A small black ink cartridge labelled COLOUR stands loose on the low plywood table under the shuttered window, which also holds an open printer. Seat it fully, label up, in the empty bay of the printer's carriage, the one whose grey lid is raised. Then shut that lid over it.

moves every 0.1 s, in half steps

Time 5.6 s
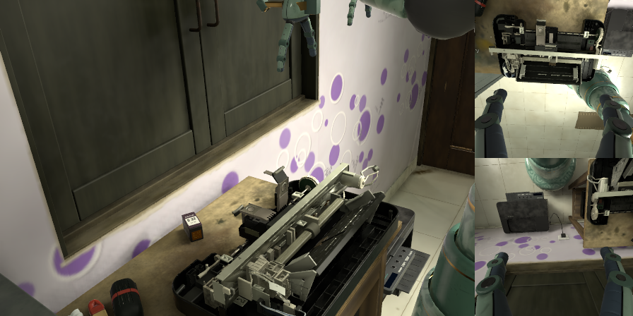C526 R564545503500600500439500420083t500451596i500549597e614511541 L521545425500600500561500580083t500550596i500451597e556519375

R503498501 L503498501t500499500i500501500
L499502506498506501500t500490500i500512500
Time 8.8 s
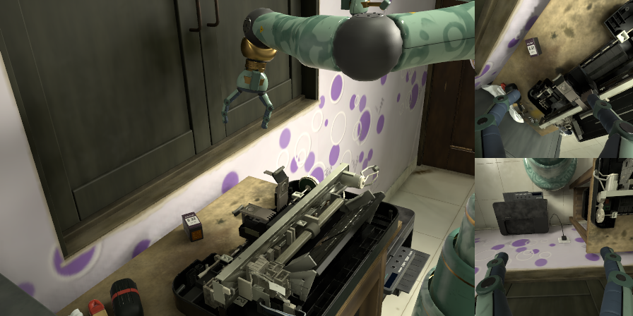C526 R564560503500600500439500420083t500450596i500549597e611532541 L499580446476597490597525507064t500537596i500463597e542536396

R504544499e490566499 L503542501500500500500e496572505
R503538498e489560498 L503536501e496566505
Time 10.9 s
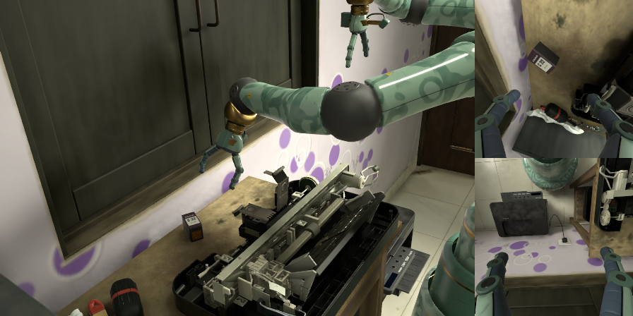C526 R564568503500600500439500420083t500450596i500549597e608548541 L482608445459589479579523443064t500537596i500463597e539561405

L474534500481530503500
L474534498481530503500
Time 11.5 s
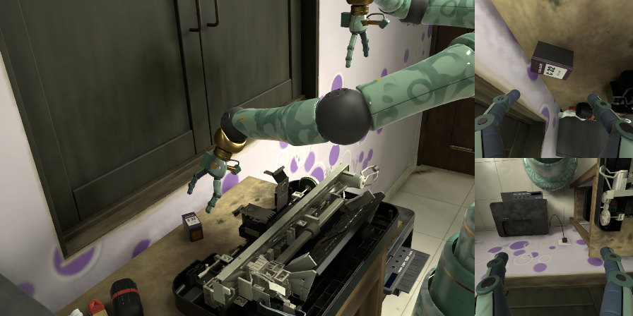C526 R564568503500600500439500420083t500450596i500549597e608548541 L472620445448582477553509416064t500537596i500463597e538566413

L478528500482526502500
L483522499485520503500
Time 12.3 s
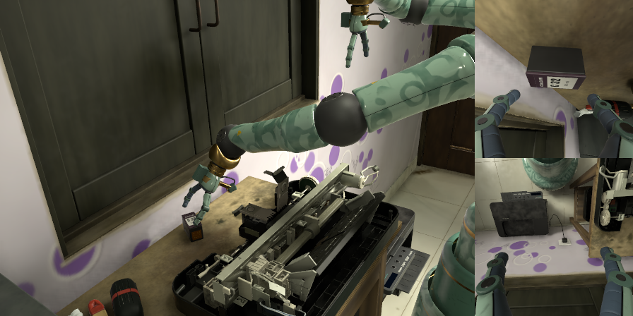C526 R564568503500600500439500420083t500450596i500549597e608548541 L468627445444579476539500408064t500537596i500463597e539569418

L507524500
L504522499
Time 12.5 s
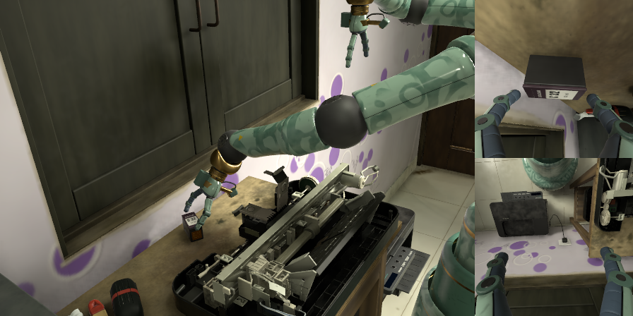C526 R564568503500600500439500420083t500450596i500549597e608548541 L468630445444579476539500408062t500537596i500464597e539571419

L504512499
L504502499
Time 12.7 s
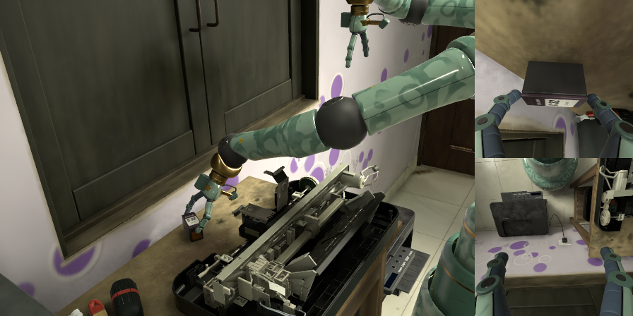C526 R564568503500600500439500420083t500450596i500549597e608548541 L468632445444579476539500408062t500536596i500464597e539572420

hold
Lt500496500i500506500
hold
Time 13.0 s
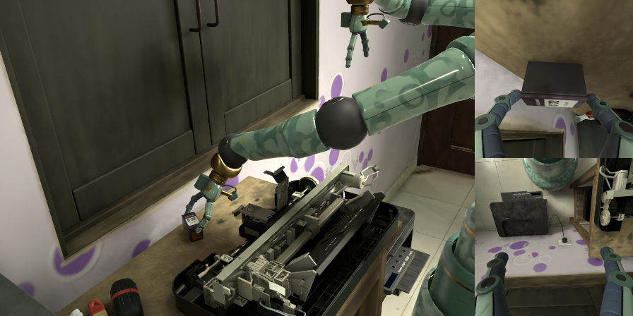C526 R564568503500600500439500420083t500450596i500549597e608548541 L468632445444579476539500408058t500535596i500466597e539572420

Li500506500
Lt500498500i500506500
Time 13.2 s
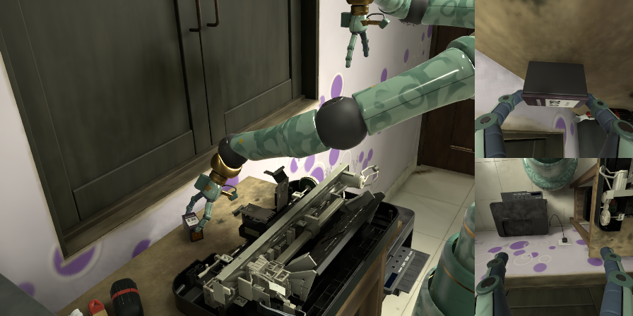C526 R564568503500600500439500420083t500450596i500549597e608548541 L468632445444579476539500408053t500533596i500469597e539572420

Lt500498500i500505500
Lt500501500i500501500
Lt500494500i500510499
Lt500487500i500520497
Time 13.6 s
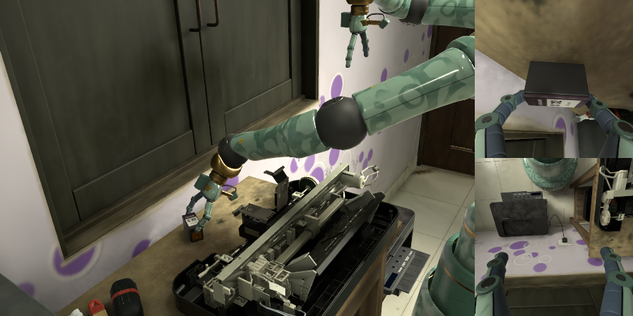C526 R564568503500600500439500420083t500450596i500549597e608548541 L468632445444579476539500408051t500533596i500471596e539572420

L506494501499498503500t500481498i500527493
L514484503499494503500i500525494
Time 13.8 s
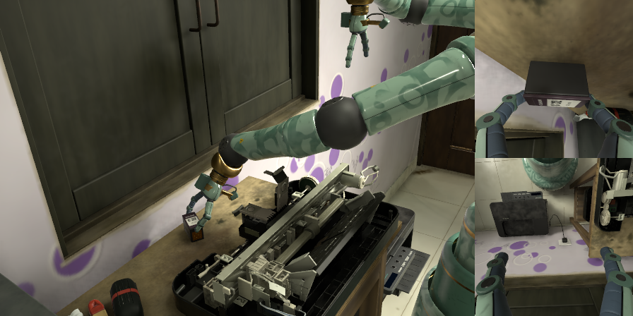C526 R564568503500600500439500420083t500450596i500549597e608548541 L468631445443579475540500408049t500532596i500472596e539572420

L528472506500490500500t500480496i500527492e493480486
R504498499 L549452508500482500500t500480497
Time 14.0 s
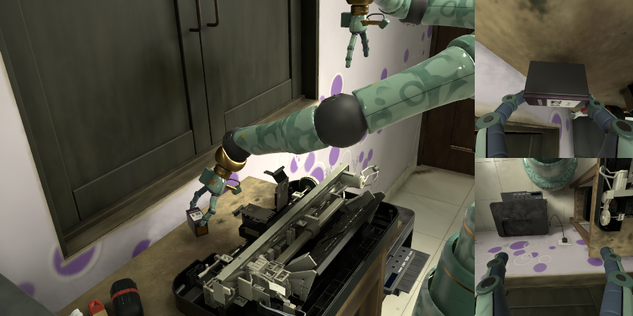C526 R564568503500600500439500420083t500450596i500549597e608548541 L472628445445579473545500410049t500531596i500472596e539570418

L567434511499472498500
L578428509496468498500
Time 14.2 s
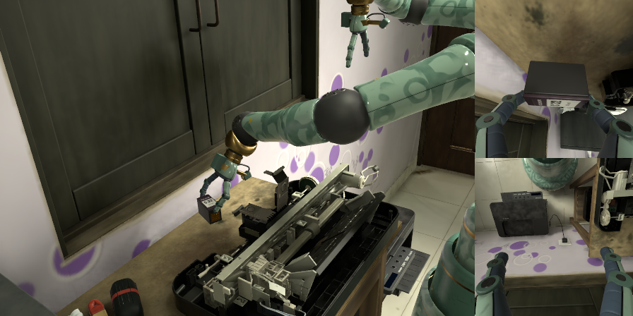C526 R564568503500600500439500420083t500450596i500549597e608548541 L479620447449579466554499416048t500531596i500472596e538566414

L580432502494466494500
L578442494490466492500
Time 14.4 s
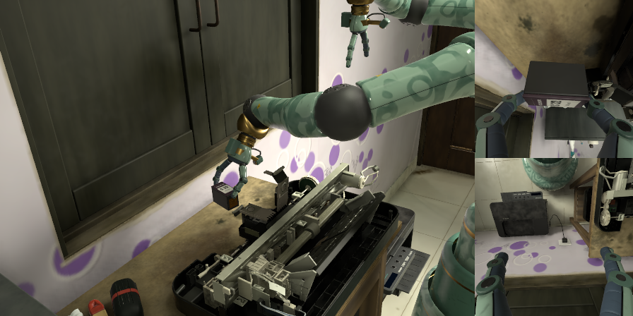C526 R564568503500600500439500420083t500450596i500549597e608548541 L488613446455579458565496424048t500531596i500472596e538564411

L574452485488468489500
L566468473486472486500
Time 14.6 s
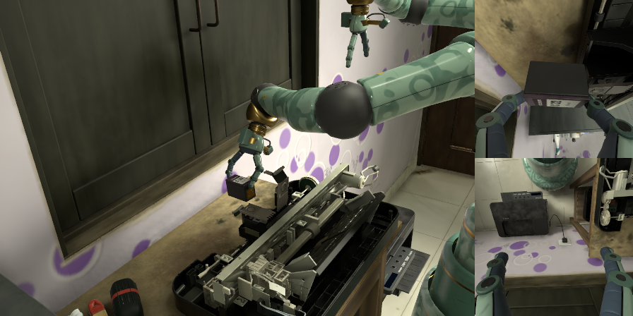C526 R564568503500600500439500420083t500450596i500549597e608548541 L496609444464579449573489432048t500531596i500472596e538562410

L557482462483478482500
L541494464485486484500
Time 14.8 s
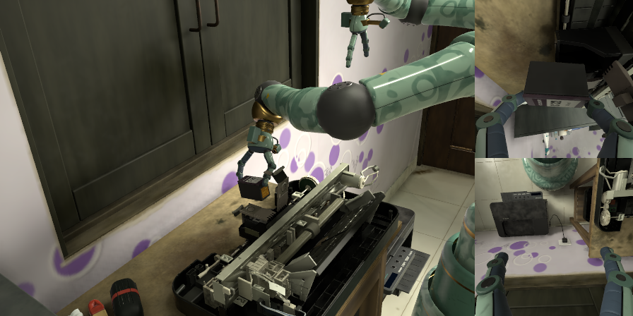C526 R564568503500600500439500420083t500450596i500549597e608548541 L501608440474577442576480439048t500531596i500472596e538562408

L526502471488492486500
L515502483
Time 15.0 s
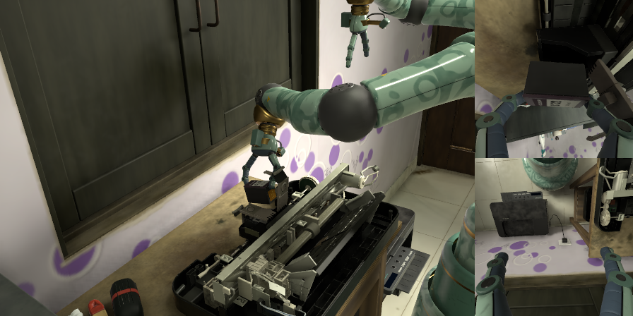C526 R564568503500600500439500420083t500450596i500549597e608548541 L503608437479576439577474441048t500531596i500472596e539562407

hold
hold
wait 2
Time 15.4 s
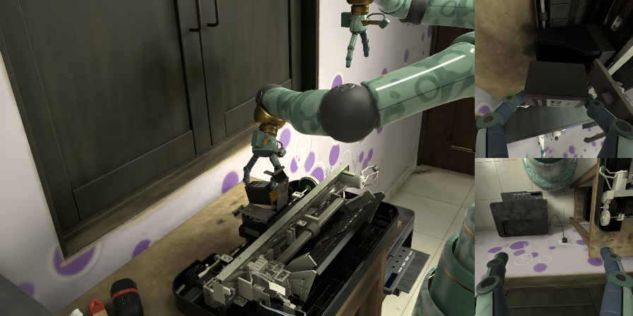C526 R564568503500600500439500420083t500450596i500549597e608548541 L504608437479576439577474441048t500531596i500472596e539562406

hold
L501500502
hold
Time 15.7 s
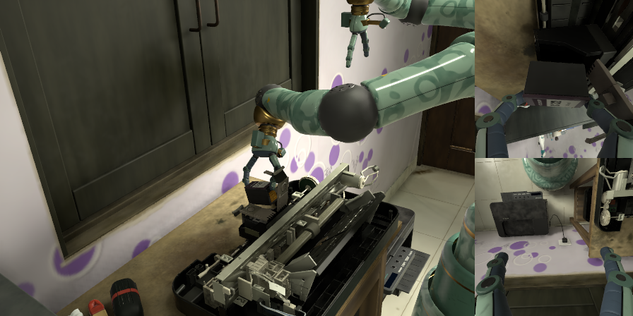C526 R564568503500600500439500420083t500450596i500549597e608548541 L503609437479576439577474441048t500531596i500472596e539562407

L503498501
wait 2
L501500494497500499500
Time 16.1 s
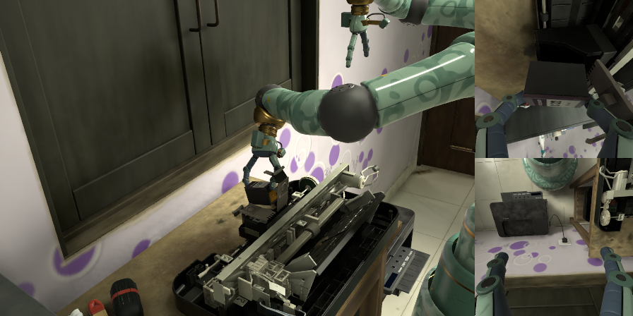C526 R564568503500600500439500420083t500450596i500549597e608548541 L503609437479576439577474441048t500531596i500472596e539562407

L499504491496500498500
L502506492497500495500
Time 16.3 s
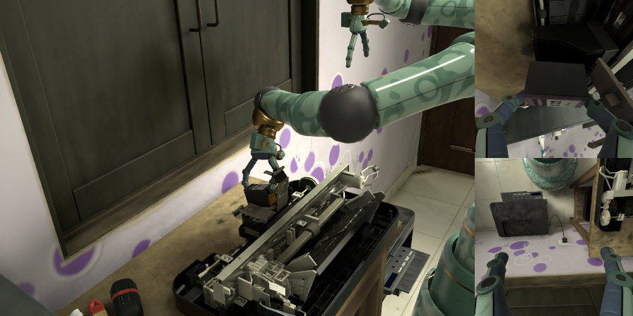C526 R564568503500600500439500420083t500450596i500549597e608548541 L503609435480575438576472442048t500531596i500472596e539563407

L507508496497500495500
L508510497493500493500
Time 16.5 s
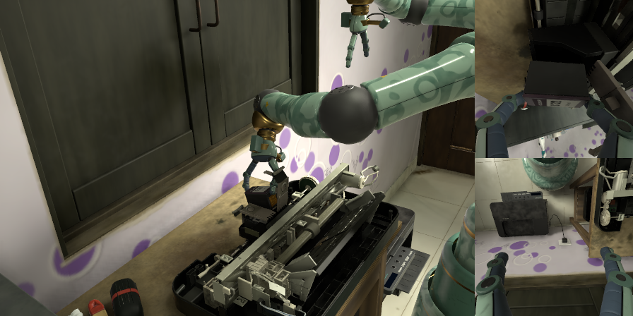C526 R564568503500600500439500420083t500450596i500549597e608548541 L503610435481575436576470442048t500531596i500472596e539563407

L508512497491500489500
L506510498489500488500e495500522
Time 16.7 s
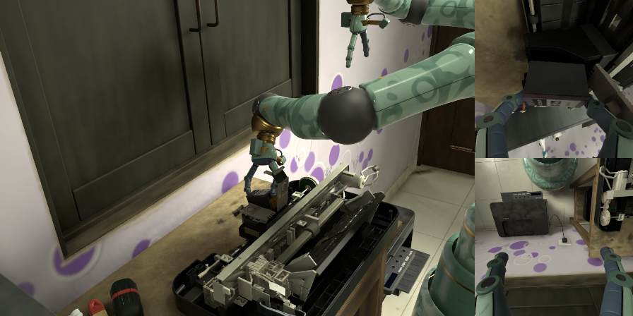C526 R564568503500600500439500420083t500450596i500549597e608548541 L504612435485573434574464443048t500531596i500472596e539564408

L506508498492500488500e494496523
L506512498e497498514
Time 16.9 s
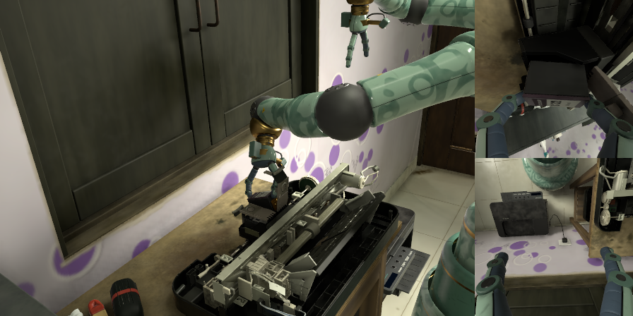C526 R564568503500600500439500420083t500450596i500549597e608548541 L504613435488572432573460444048t500531596i500472596e538563410

L508516494500500500500e499502506
L509516496502500503500
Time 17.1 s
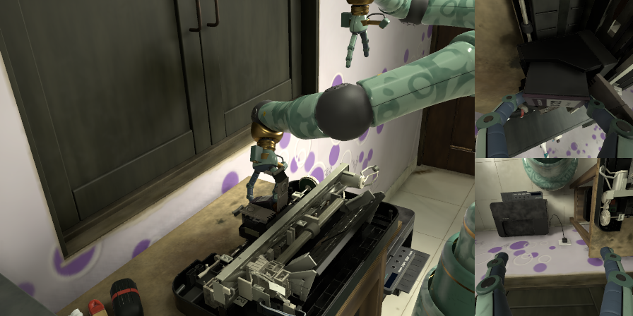C526 R564568503500600500439500420083t500450596i500549597e608548541 L505615434487572432573460444048t500531596i500472596e538563410

L508512497503500505500
L506508498
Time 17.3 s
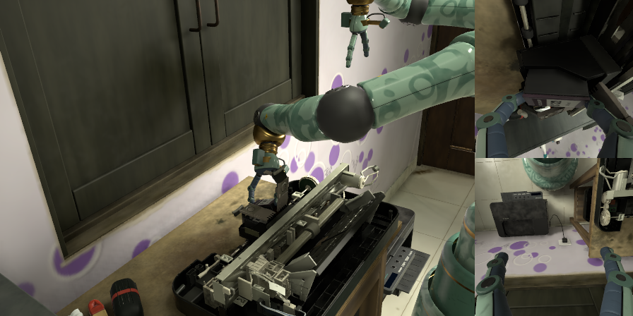C526 R564568503500600500439500420083t500450596i500549597e608548541 L505617434486573433573462444048t500531596i500472596e538564409

L504504499t500485498i500521495
L503502501t500495500i500508500
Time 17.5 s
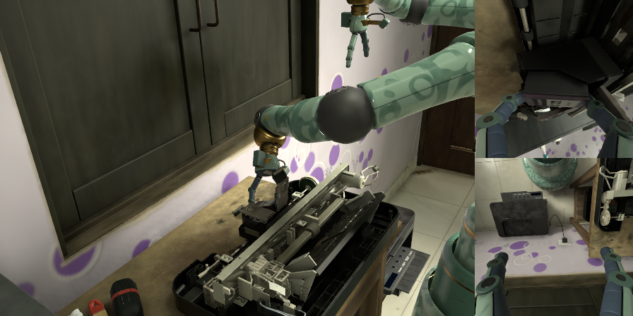C526 R564568503500600500439500420083t500450596i500549597e608548541 L506618434486573433573462444049t500532596i500472596e538564409

Lt500501500i500499500
Lt500503500i500497500
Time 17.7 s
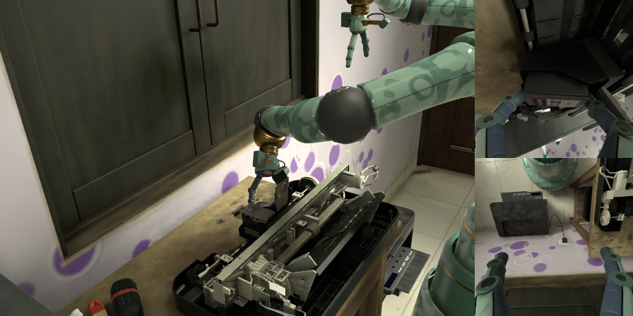C526 R564568503500600500439500420083t500450596i500549597e608548541 L506618434486573433573462444052t500533596i500471597e538564409

hold
hold
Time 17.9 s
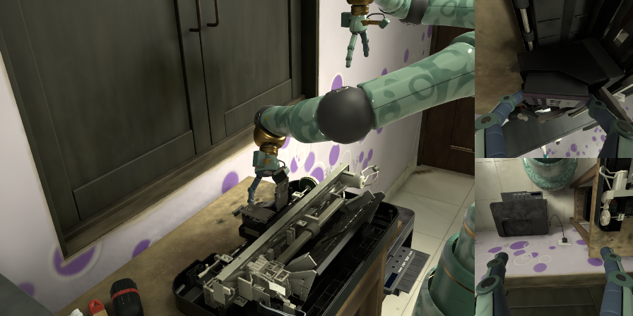C526 R564568503500600500439500420083t500450596i500549597e608548541 L505618434486573433573462444053t500533596i500469597e538564409

L504496499t500502500
L503492501
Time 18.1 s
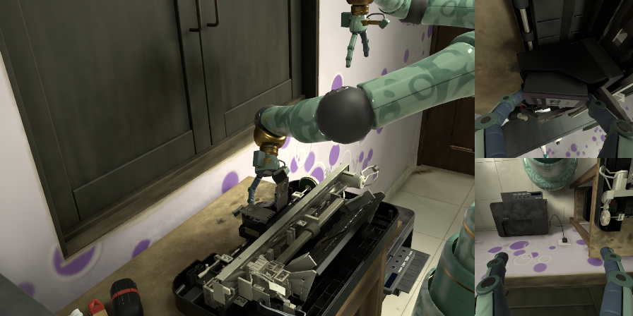C526 R564568503500600500439500420083t500450596i500549597e608548541 L506617434486573433573462444053t500533596i500469597e538564409

L503488501t500503500
L504486502
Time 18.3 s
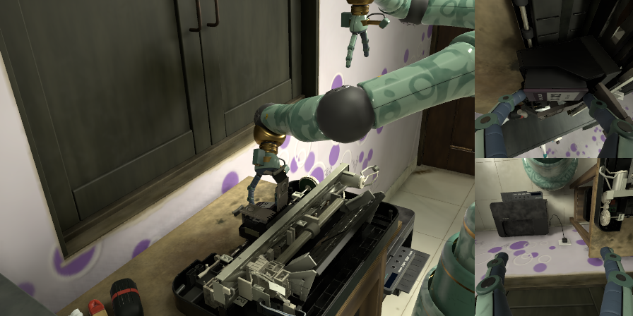C526 R564568503500600500439500420083t500450596i500549597e608548541 L506616434486573433573462444055t500534596i500469597e538564409

L502486503501500502500
L494492509506500508500t500499500i500499500
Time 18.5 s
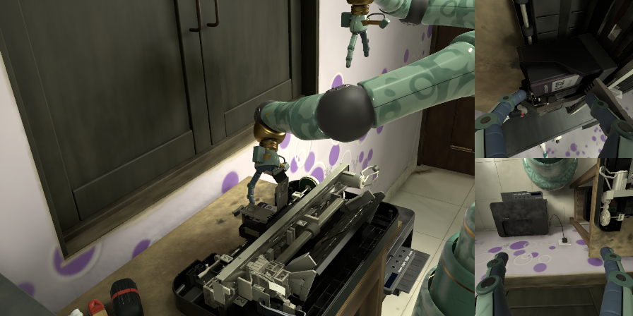C526 R564568503500600500439500420083t500450596i500549597e608548541 L505615434485573433574464443056t500535596i500469597e538563409

L486498514513500516500t500498500
L486506514515500519500
